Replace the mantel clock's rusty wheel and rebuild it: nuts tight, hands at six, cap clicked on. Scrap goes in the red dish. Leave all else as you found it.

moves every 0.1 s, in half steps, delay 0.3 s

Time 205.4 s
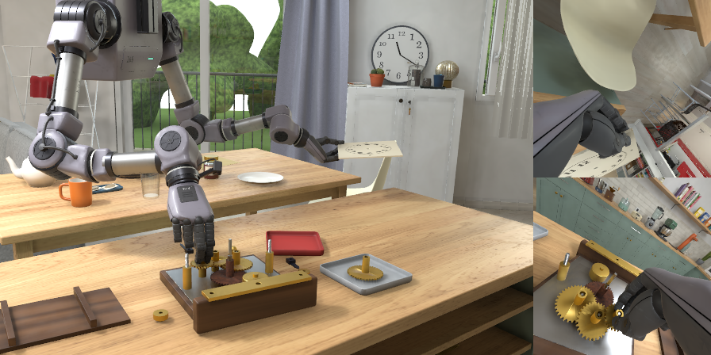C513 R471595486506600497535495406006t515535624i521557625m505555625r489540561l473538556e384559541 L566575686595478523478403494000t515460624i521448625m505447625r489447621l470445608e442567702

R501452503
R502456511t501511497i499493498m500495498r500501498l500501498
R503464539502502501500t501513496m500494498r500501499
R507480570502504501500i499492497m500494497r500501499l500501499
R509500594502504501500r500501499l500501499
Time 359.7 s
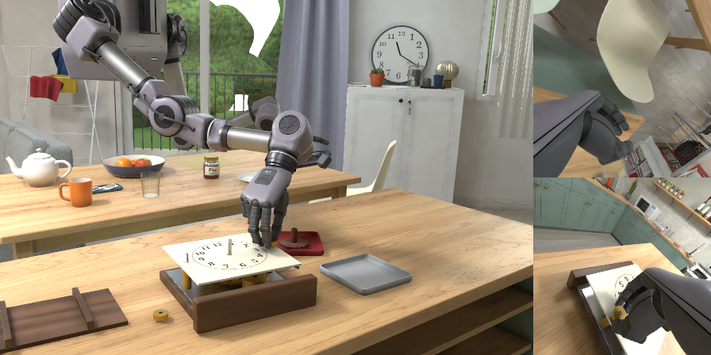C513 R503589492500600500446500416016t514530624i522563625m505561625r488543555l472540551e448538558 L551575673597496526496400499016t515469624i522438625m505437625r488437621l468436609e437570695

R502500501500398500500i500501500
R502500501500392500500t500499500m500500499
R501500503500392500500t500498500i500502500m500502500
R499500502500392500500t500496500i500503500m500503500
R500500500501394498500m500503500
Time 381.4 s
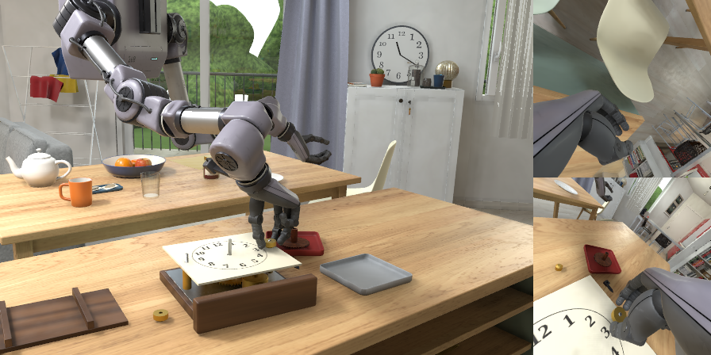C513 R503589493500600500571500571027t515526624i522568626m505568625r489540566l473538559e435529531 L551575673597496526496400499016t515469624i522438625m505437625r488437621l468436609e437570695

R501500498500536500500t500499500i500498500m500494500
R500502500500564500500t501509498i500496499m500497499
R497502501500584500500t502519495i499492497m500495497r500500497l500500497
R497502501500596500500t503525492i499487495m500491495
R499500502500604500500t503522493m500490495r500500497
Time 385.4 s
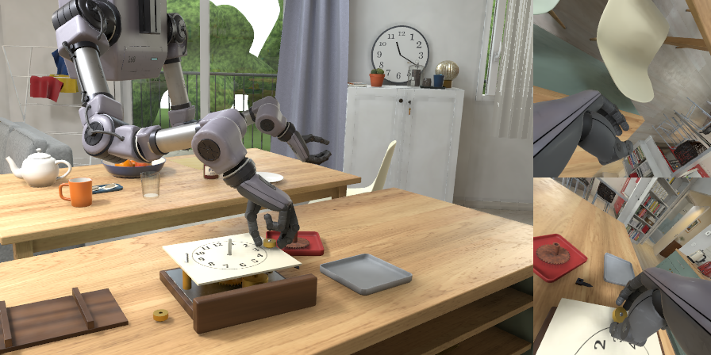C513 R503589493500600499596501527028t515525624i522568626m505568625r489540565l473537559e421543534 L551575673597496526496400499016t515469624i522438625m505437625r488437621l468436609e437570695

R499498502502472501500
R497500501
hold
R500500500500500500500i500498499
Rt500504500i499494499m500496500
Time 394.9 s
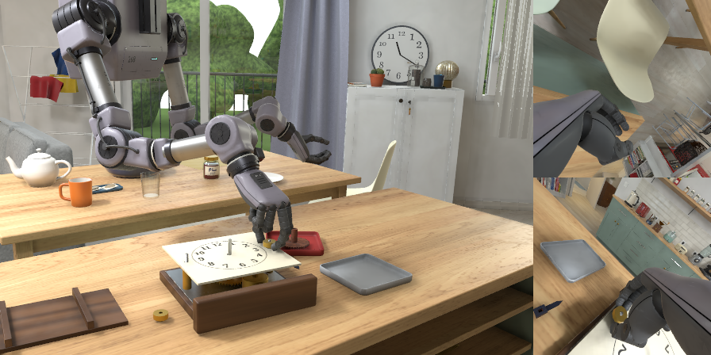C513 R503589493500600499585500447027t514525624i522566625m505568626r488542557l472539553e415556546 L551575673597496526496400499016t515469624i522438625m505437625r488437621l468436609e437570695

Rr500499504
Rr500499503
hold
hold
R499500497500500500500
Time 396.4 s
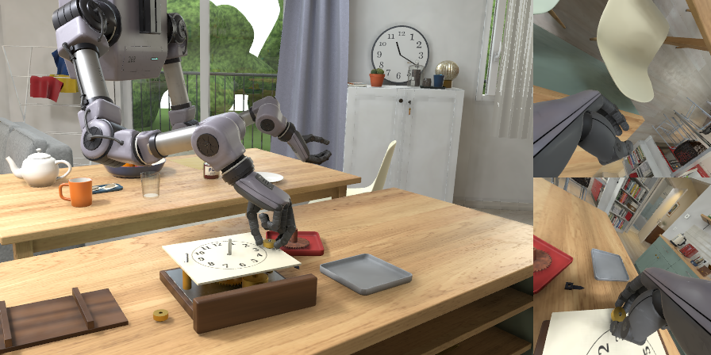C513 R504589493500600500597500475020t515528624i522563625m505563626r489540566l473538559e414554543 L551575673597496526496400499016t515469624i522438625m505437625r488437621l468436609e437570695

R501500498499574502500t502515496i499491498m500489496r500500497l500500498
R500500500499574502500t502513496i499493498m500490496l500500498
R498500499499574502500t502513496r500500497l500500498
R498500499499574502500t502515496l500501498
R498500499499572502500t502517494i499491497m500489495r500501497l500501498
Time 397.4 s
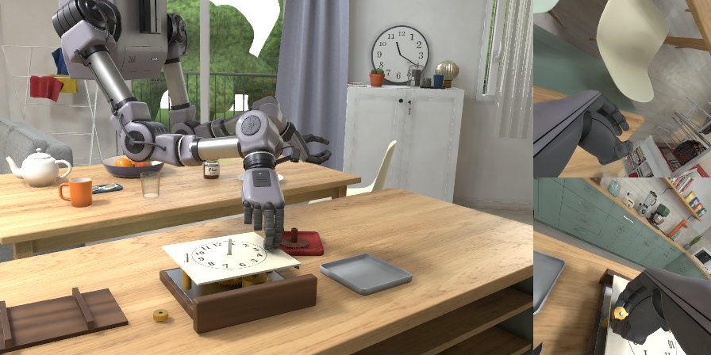C513 R504589492500600500502500400016t515531624i522562625m505563626r488541557l473539552e435551560 L551575673597496526496400499016t515469624i522438625m505437625r488437621l468436609e437570695

R496500501501558503500
R495500502502532501500
R497502501500496500500t506520493i499492497r500501499
hold
hold
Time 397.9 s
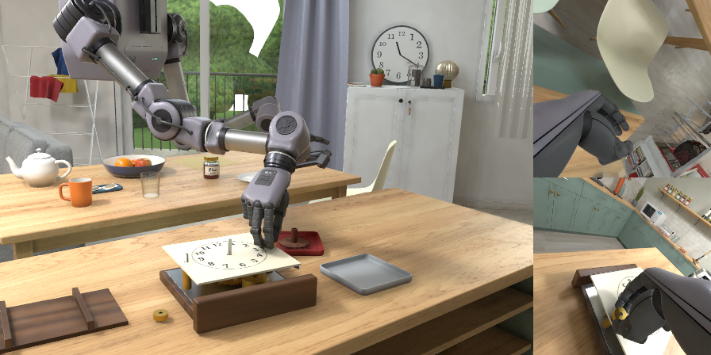C513 R504589492500600499447500415017t513530624i522561625m505563626r488542556l472540551e448538558 L551575672597496526496400499016t515469624i522438625m505437625r488437621l468436609e437570695

hold
hold
R497500501502510501500
R497500501502520501500
R497500501500526500500
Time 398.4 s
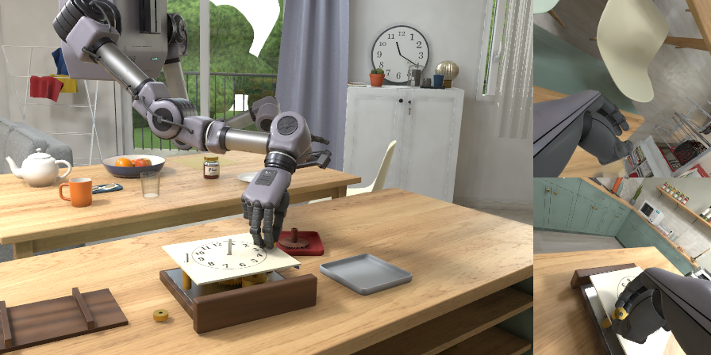C513 R504589492501600499450499413016t514530624i522561625m505563626r488543555l472540551e447540559 L551575673597496526496400499016t515469624i522438625m505437625r488437621l468436609e437570695

R497500501500524500500
R497500501502516501500
hold
hold
hold
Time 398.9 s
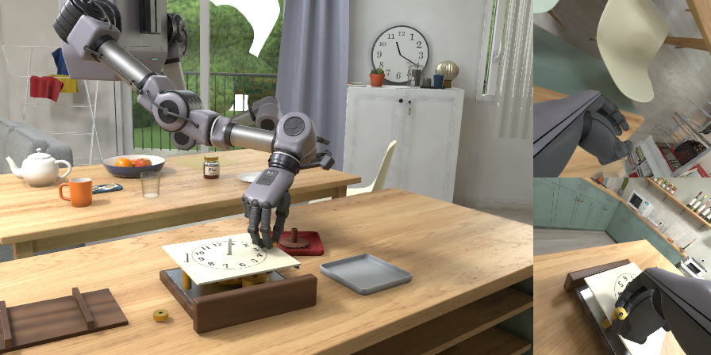C513 R504589492500600498437499422017t514530624i522561625m505563626r488543555l472540551e452533557 L551575673597496526496400499016t515469624i522438625m505437625r488437621l468436609e437570695

R499500502500500500500
Rt507520493
hold
hold
Rt503512496i500495498m500492496
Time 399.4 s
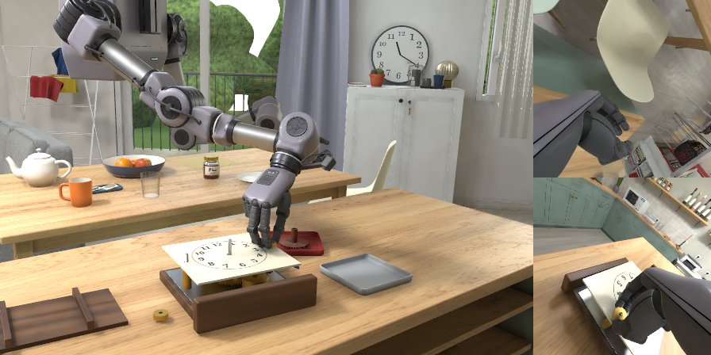C513 R504589492500600498436499423017t515530624i522561625m505563626r488543555l472540551e452532557 L551575673597496526496400499016t515469624i522438625m505437625r488437621l468436609e437570695

Rt500502500i500499500m500498500
Rt499500500i500501500m500501500
Rt500499500
Ri500501500
Rt500499500m500501500
Rt500496500i500503500m500504500
R500498500t500493500i501507500m500507499r500498504l500499503
R498482499t501495500i501508500m500505499r500497506l500499504
R497466497502498501500t501498500i500505500r500497507l500499504
R486456486502484501500i500501500r500499506l500499505
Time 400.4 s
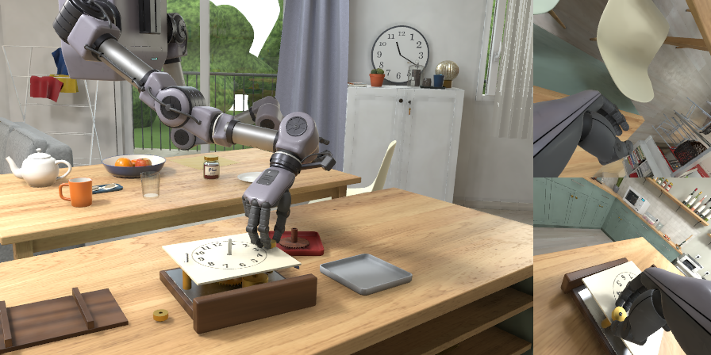C513 R504589492500600499436499423025t514526624i522566625m505568626r488543556l472540551e452532557 L551575673597496526496400499016t515469624i522438625m505437625r488437621l468436609e437570695

R472458477500470500500r500500504
R453466466500454500500r500501503l500499503
R445474459500444500500
R442482454500438500500r500500501l500500501
R443488452500436500500
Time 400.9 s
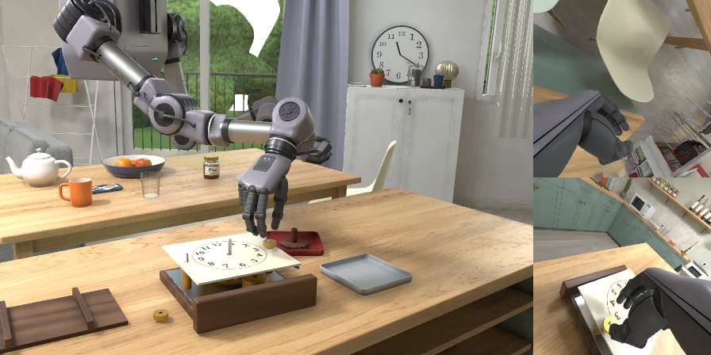C513 R500580489500600499448499415034t515523624i523571625m505571625r489540565l473538558e443542555 L551575673597496526496400499016t515469624i522438625m505437625r488437621l468436609e437570695

R440494453500436500500
R440498453500436500500
R440504453502436501500
R440508453502436501500
R440514453501436498500
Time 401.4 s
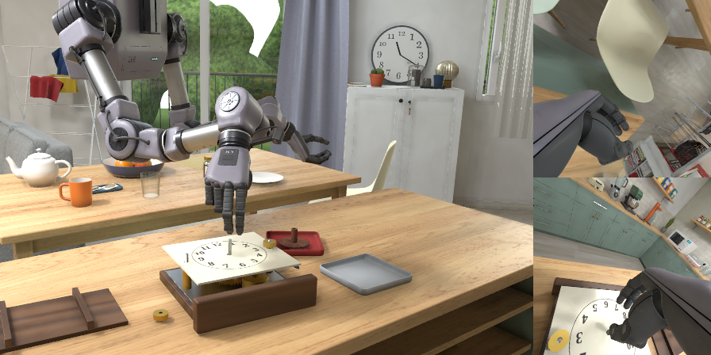C513 R485576477500600500501500400033t515523624i523571625m505571625r489540566l473538559e416553544 L551575673597496525496400499016t515469624i522438625m505437625r488437621l468436609e437570695

R440520453501436498500
R442528454501440498500
R444536455501440498500
R445550457503444499500
R449564458501448498500
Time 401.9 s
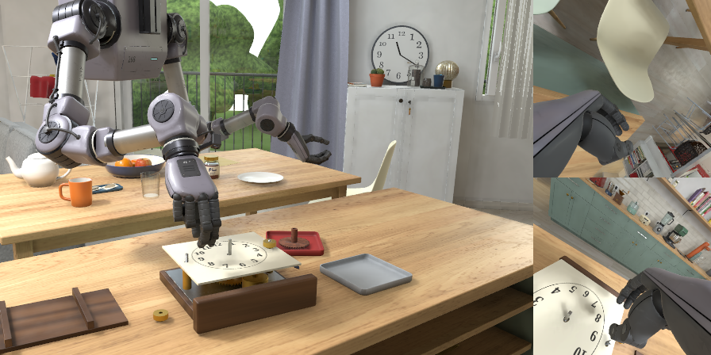C513 R470580466500600500555500416033t515523624i523571625m505571625r489540566l473538559e384545526 L551575673597496525497400499016t515469624i522438625m505437625r488437621l468436609e437570695

R459578466501458498500
R470584477500470500500
R485574488500484500500
R495554496
R500530500
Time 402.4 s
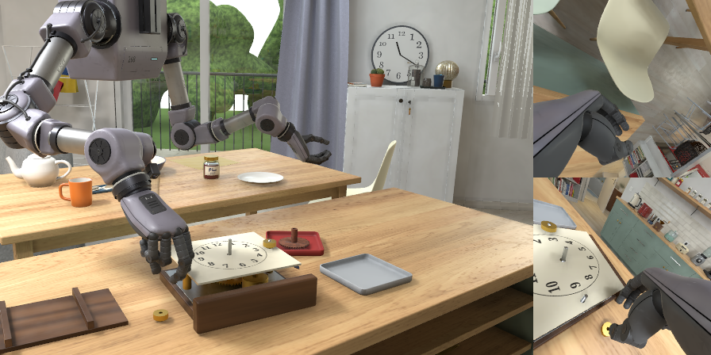C513 R458595456500600501586500449033t515523624i523571625m505571625r489540566l473538559e376538520 L551575673597496526496400499016t515469624i522438625m505437625r488437621l468436609e437570695

hold
hold
hold
hold
R499508497t500501500i500499500m500499500
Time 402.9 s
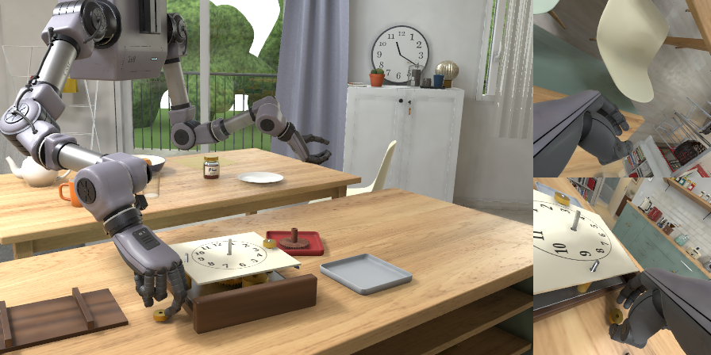C513 R457605455500600501588500452033t515523624i523571625m505571625r489540566l473538559e379542522 L551575673597496526496400499016t515469624i522438625m505437625r488437621l468436609e437570695

R499514496t500504500i500496500m500496500
R501516498i500496500
R502512501498498499500t500504500i500495500m500495500
R500510500t500503500i500495500m500495500
Rt500503500i500495500m500495500
Rt500503500i500495500m500495500
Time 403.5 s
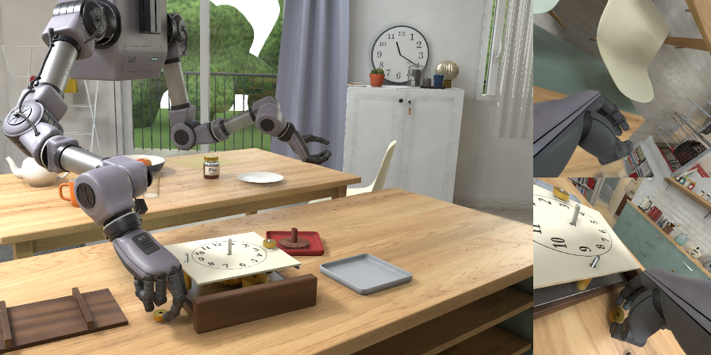C513 R457607455500600500588500452026t515526624i522567625m505568625r489540566l473538559e381543523 L551575673597496526496400499016t515469624i522438625m505437625r488437621l468436609e437570695

Rt500499500i500501500m500495500
Rt501504499i500498499m500499499
Rt501513497i500494498m500496498r500500497l500500498
Rt501517495i499492498m500495497
R500498500t501515496r500500497l500500497
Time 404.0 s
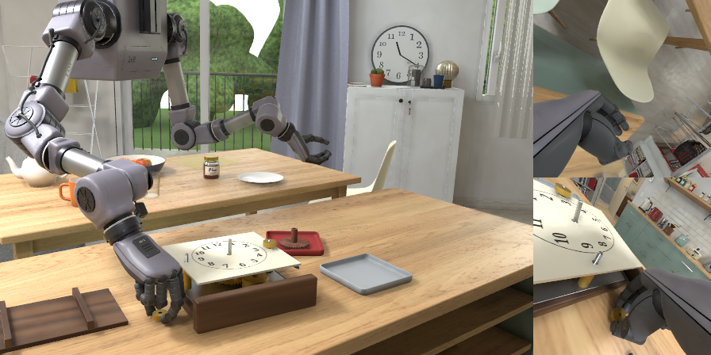C513 R457608455500600500588500453021t515527624i522563625m505562626r489540566l473538559e381543523 L551575673597496526496400499016t515469624i522438625m505437625r488437621l468436609e437570695

R500490500t501515496i499492498m500493497r500500497
R500478500m500492497r500500497l500500498
R500456500t502515496i499491497r500500497l500500498
R500436500r500501497l500500498
R500430500500496500500t502516495m500492497l500501498
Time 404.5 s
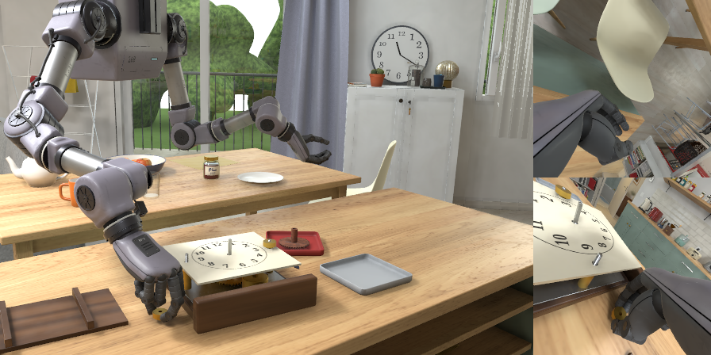C513 R457606455500600500588500453018t515530624i522562625m505563625r489540561l473538556e380542523 L551575673597496526496400499016t515469624i522438625m505437625r488437621l468436609e437570695

R503434503500490500500t502518495m500492497r500501497l500501498
R508448513502472501500i499491497r500501498l500501498
R513456524502454501500t502519494m500491496l500501498
R515464531502440501500t502519494i499490497r500501499
R516468533500434500500t503520493m500490496r500501499l500501499
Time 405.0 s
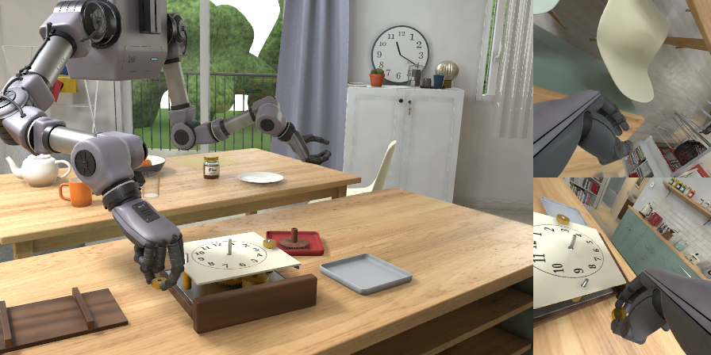C513 R457591456500600499592500461017t515530624i522562625m505562625r488541557l473539553e373533517 L551575673597496526496400499016t515469624i522438625m505437625r488437621l468436609e437570695

R518474534501430498500
R520476535501428498500
R519480536502426501500
R519484536502426501500
R518490534502432501500
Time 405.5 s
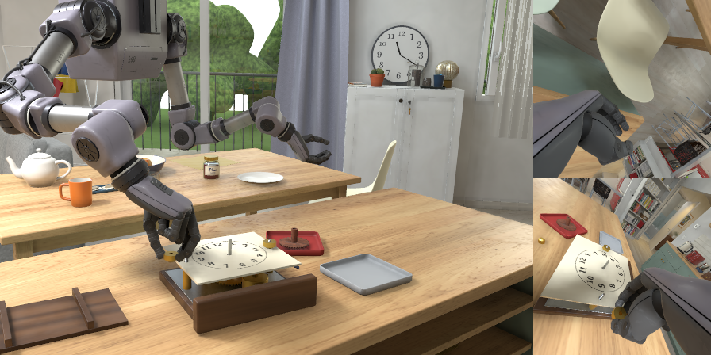C513 R461583464500600499599500517017t515530624i522562625m505562625r488543556l472540551e380529513 L551575673597496526496400499016t515469624i522438625m505437625r488437621l468436609e437570695

R515498529502444501500
R510510519500462500500
R505516510500478500500
R501512504
R502506501
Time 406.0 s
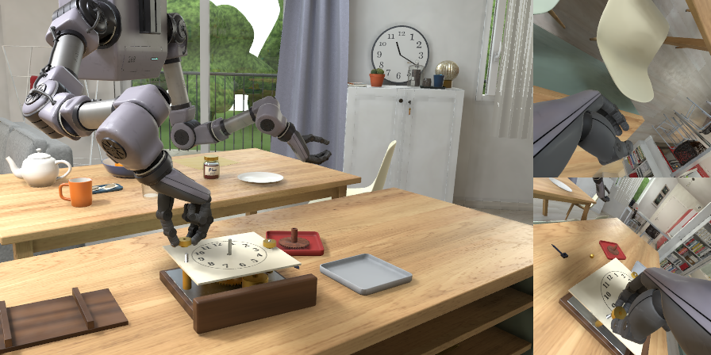C513 R465582472501600500576500565017t515530624i522562625m505562625r488543556l472540551e397531515 L551575673597496526496400499016t515469624i522438625m505437625r488437621l468436609e437570695

hold
hold
hold
R500502500501500503500
R500506500
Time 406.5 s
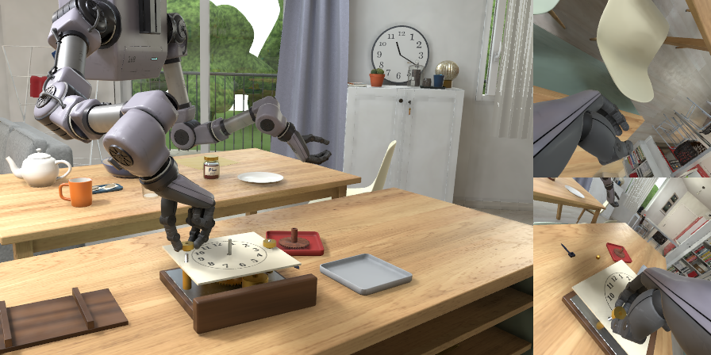C513 R466583472500600500574500567017t515530624i522562625m505562625r488543556l472540551e400531516 L551575673597496526496400499016t515469624i522438625m505437625r488437621l468436609e437570695

R502510501
R500512500
R499514502t501519494i499489496
R500512500
R500512500
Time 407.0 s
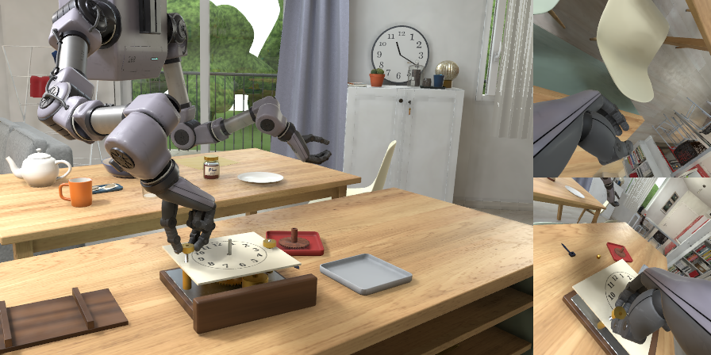C513 R466585472499600501574500568017t515530624i522562625m505562625r488543556l472540551e402532516 L551575673597496526496400499016t515469624i522438625m505437625r488437621l468436609e437570695

R500510500
R500508500
hold
R501500498
hold
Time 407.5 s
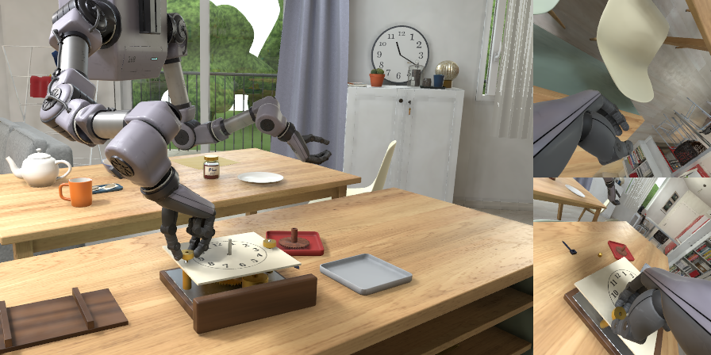C513 R466588473499600501574500568017t514530624i522562625m505562625r488543556l472540551e402532517 L551575673597496526496400499016t515469624i522438625m505437625r488437621l468436609e437570695

R501500498500502500500t503521493
R499500497500526500500
R499502497498558499500
R499502497496580499500
R498502499498588499500i499488496m500489495
R500502500500594500500
R500502500501598498500
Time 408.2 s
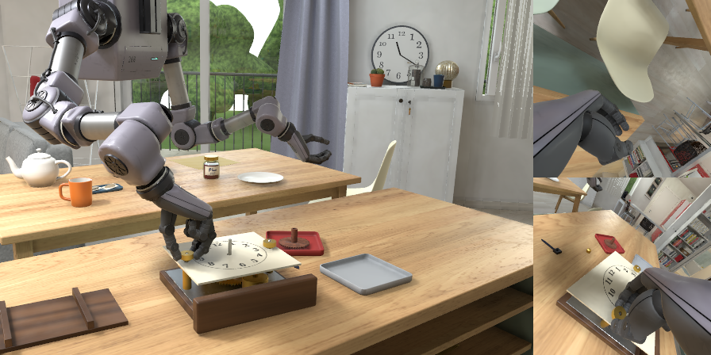C513 R466588472499600500592501540017t515530624i522562625m505562625r488543556l472540551e388534517 L551575673597496526496400499016t515469624i522438625m505437625r488437621l468436609e437570695

R500502500499602497500
R500502500499604497500
R500502500498608499500
R501502498498610499500
R501502498500610500500
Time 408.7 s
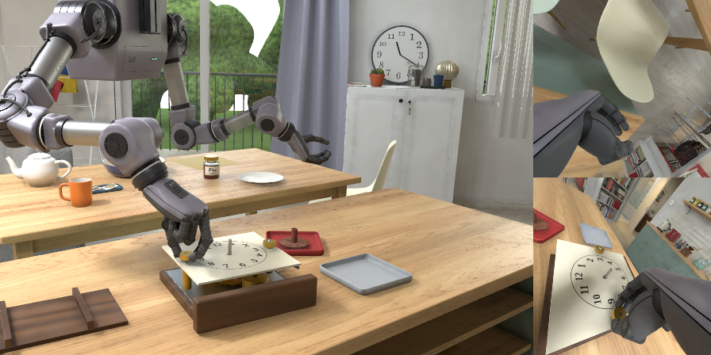C513 R466588473500600500590500456017t515530624i522562625m505562625r488543556l472540551e372539522 L551575673597496526496400499016t515469624i522438625m505437625r488437621l468436609e437570695

R501502498500610500500
R501502498499610502500
R501500498499608502500
R499500497499610502500
R498502499499610502500t502522493i499490497m500490496
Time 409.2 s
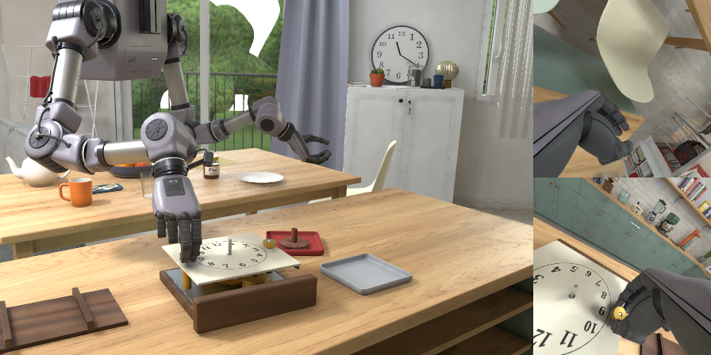C513 R466588472501600501516501401017t515529624i522561625m505561625r488543556l472540551e392555537 L551575673597496526496400499016t515469624i522438625m505437625r488437621l468436609e437570695

R500502500499612504500
R500500500499610504500
R499500502499580502500
R499500502499538502500t505522493i499491497
hold
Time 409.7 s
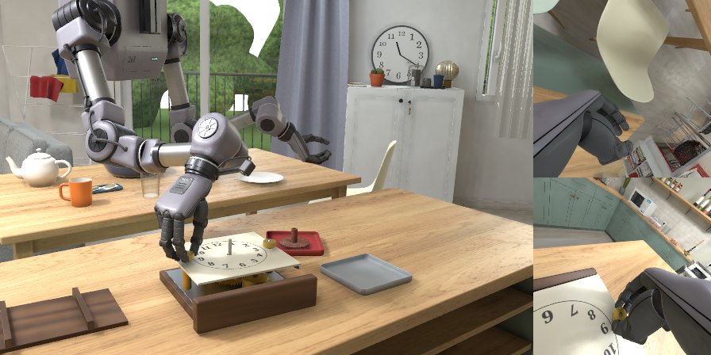C513 R466588472501600500429500430017t513529624i522560625m505562625r488543556l472540551e421550542 L551575673597496526496400499016t515469624i522438625m505437625r488437621l468436609e437570695

hold
R500500500500498500500t503520494i499491497m500491496
R500500500500490500500t501509498i500496499m500496499
R500500500500454500500t499500500i500499500m500499500
R500500500500414500500t500499500i500501500m500501500
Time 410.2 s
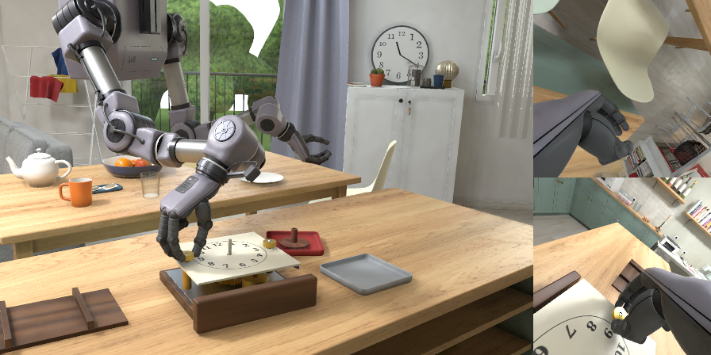C513 R466588472500600499418500442017t514530624i522561625m505562625r488543556l472540551e426547541 L551575673597496526496400499016t515469624i522438625m505437625r488437621l468436609e437570695

R499502502500390500500
R497500501500386500500t500500499i500501500m500501500
R500500500500388500500t500499500i500501500m500502500
R500500500501386498500t500496500i500503500m500504500
R500500500503386499500
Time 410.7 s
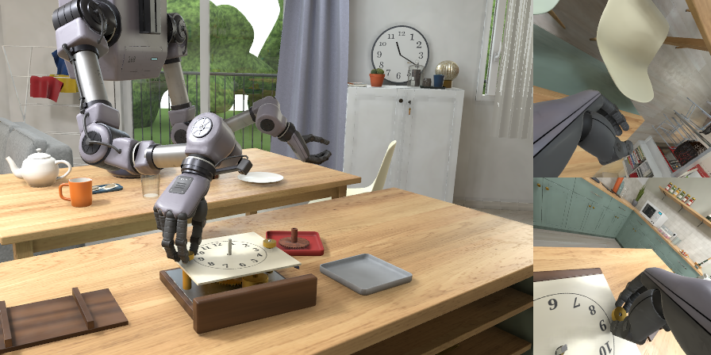C513 R466588472499600500474500403021t514527624i522564626m505563625r488543556l472540551e406556542 L551575673597496526496400499016t515469624i522438625m505437625r488437621l468436609e437570695

R498498499503386499500t500498500
R500498500501386498500t500501500i500502500m500501500r500498504l500498504
R500498500501390498500m500501500r500497506l501498505
R498498499503392499500r500497507l501498506
R499498497503396499500r500499506l500499504
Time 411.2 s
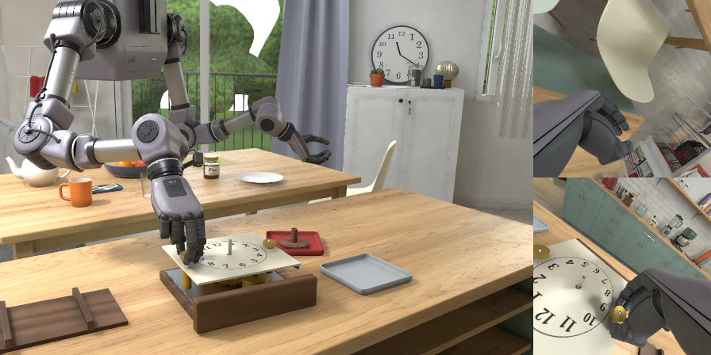C513 R466588472499600500568501427028t514524624i522567626m505567625r488542557l472540552e377547528 L551575673597496525496400499016t515469624i522438625m505437625r488437621l468436609e437570695

R499498496503402499500l500500503
R499498497503402499500l500500502
R501496498503404499500r500501501
R501498498503406499500
R500498500503414499500r500500501
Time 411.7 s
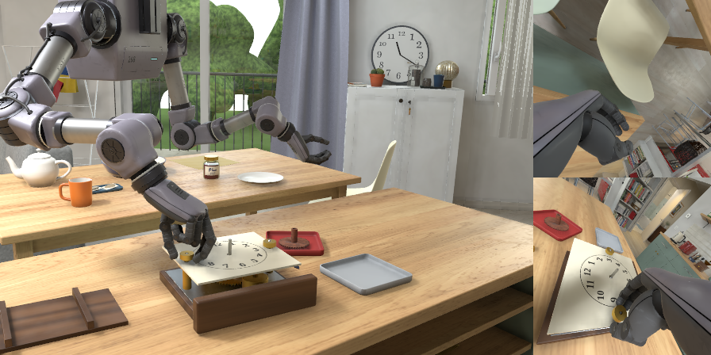C513 R465589472499600499600502508028t514525624i522568626m505568625r489540565l473538559e378535517 L551575673597496526496400499016t515469624i522438625m505437625r488437621l468436609e437570695

R502498501502420501500t501500500
R501498503502446501500
R501498503502476501500
R496500501501494503500
hold
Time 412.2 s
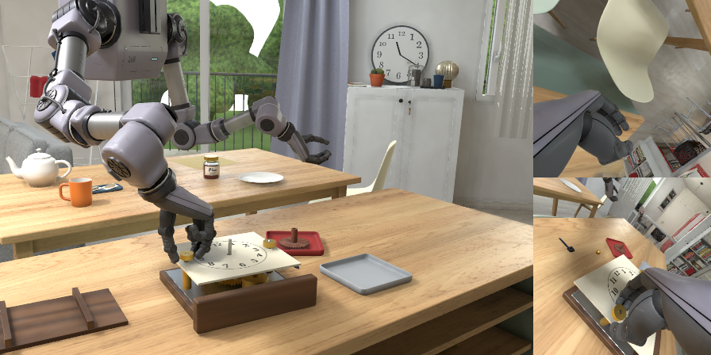C513 R466588472501600499570500571028t515525624i522568626m505568625r489540566l473537559e404532517 L551575673597496526496400499016t515469624i522438625m505437625r488437621l468436609e437570695

R502500501
Rt500501500i500498500m500499500
R499500502500502500500t500505500i499494500m500495500
R500500500500504500500
R500500500500504500500t500505500i499494500m500495500
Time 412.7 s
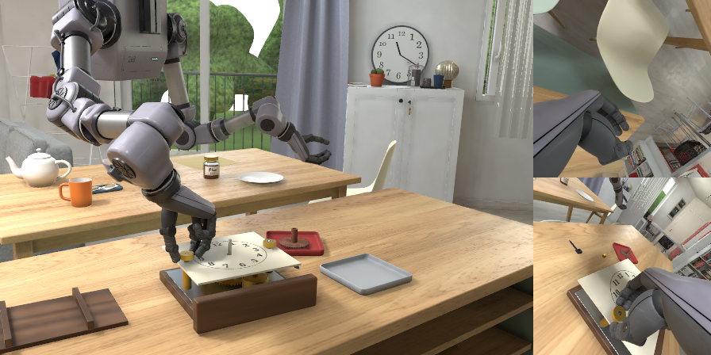C513 R466588472500600500568500573027t515525624i522568626m505568625r489540566l473537559e405531517 L551575673597496526496400499016t515469624i522438625m505437625r488437621l468436609e437570695

R500500500500506500500t499500500i500498500m500499500
R499500497500528500500t500508498i500495498m500496498r500500499l500500499
R499502497499558502500t501517495i499491497m500493497r500500497l500500498
R499500497500580500500t503523492i499487496m500490496l500500497
R499500497500590500500i499487496m500490496r500500497
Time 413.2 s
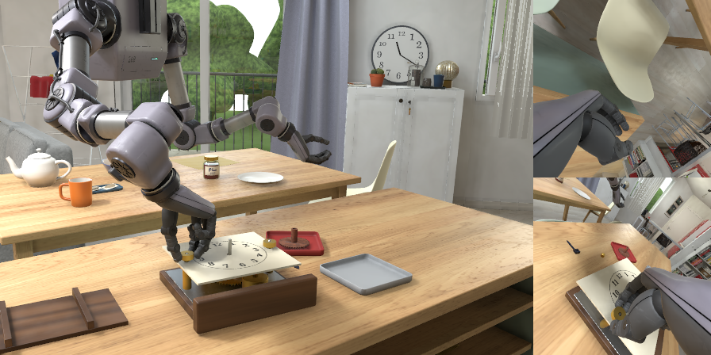C513 R466588472500600500575500567019t515528625i522563626m505563625r489540566l473537559e401533517 L551575673597496526496400499016t515469624i522438625m505437625r488437621l468436609e437570695

R501500498498594499500r500500497l500500498
R500500500499600497500t502520493r500500497l500500498
R500500500499600497500i499487495r500500497l500500498
R503500499499600497500
R503500499498604499500r500501497l500501498
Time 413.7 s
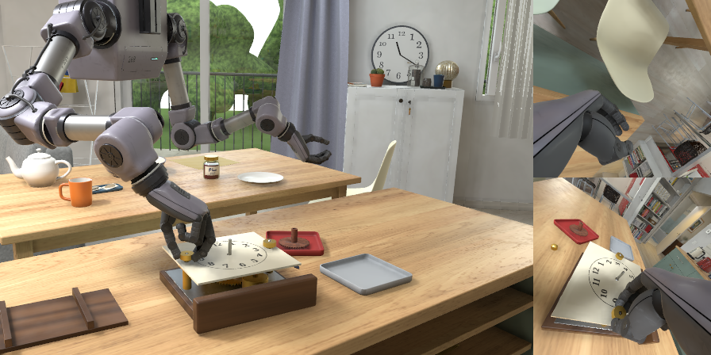C513 R466588472499600500600501495017t515531624i522563626m505563625r489540561l473538555e375535518 L551575673597496526496400499016t515469624i522438625m505437625r488437621l468436609e437570695

R501500498500608500500
R501500498500610500500
R501500498498610499500i499488496r500501499l500501498
R501500496497612501500
R501500496499614502500
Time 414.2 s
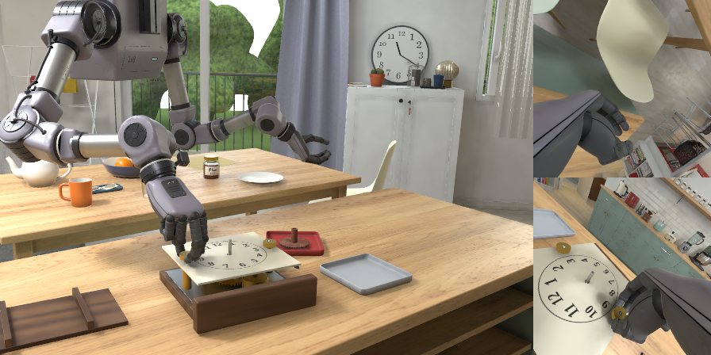C513 R466588472500600501556500417017t515530624i522562625m505563625r488541557l473538553e379549530 L551575673597496526496400499016t515469624i522438625m505437625r488437621l468436609e437570695

R501500498501612503500r500501499l500501499
R499500497501612503500
R499500497501612503500
R501500498501610503500
R500498500499584502500t504522492
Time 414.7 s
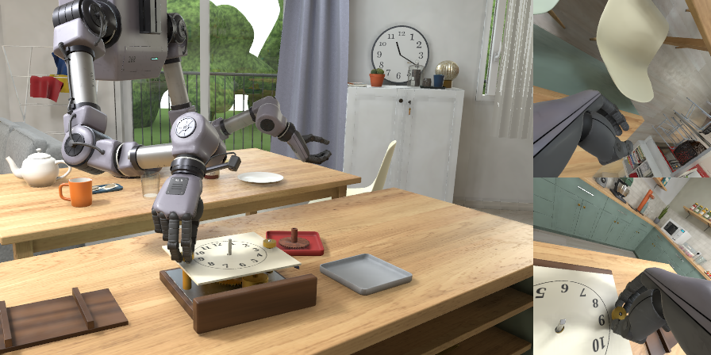C513 R466588472501600500462501407017t514530624i522562625m505562625r488542556l472540551e409555542 L551575673597496526496400499016t515469624i522438625m505437625r488437621l468436609e437570695

R500498500499544502500
R500498500501512503500
hold
Rt504515496i499493498m500494498r500501500
hold
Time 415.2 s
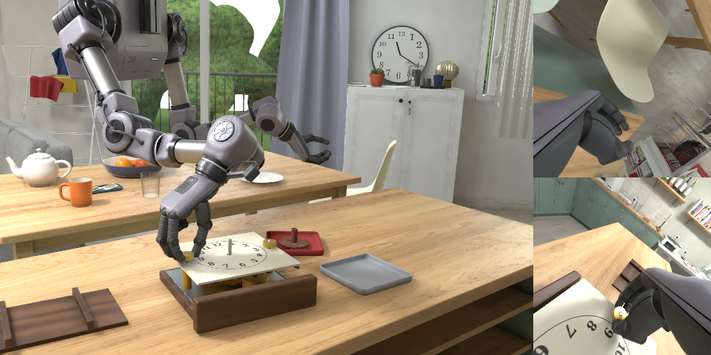C513 R466588472500600499418500443017t514530624i522562625m505562625r488542556l472540551e426547541 L551575673597496526496400499016t515469624i522438625m505437625r488437621l468436609e437570695

hold
Rm500494497
hold
hold
R501498498500498500500t502511497i500494498m500496498
